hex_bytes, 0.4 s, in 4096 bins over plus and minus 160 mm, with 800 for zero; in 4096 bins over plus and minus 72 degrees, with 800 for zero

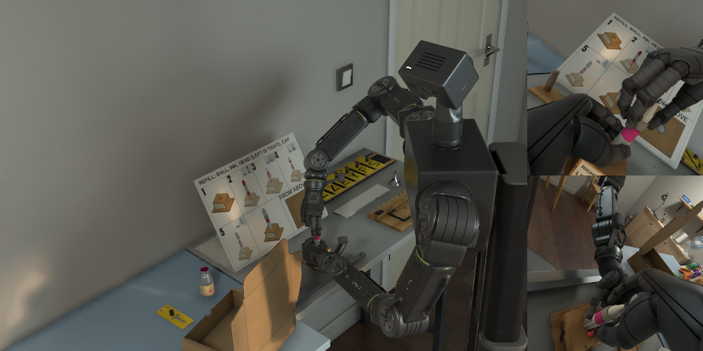R 89 1136 1693, -2 100 0, -17 0 -98, 30, tips 13 18 104, 20 60 105, 6 61 105, -9 34 55, -18 32 50. L 85 1177 1686, 19 23 96, 98 0 -19, 12, tips 13 -25 105, 19 -49 106, 6 -49 105, -8 -36 47, -19 -36 42. Base. Camera 1245, -3 49 87, 100 6 0

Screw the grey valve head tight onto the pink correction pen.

8077EF7F9802801B8A9E5800800800800800800800800800800800800800800800800800800800800800FFF800800800800800800800800800800800800800800800800800800
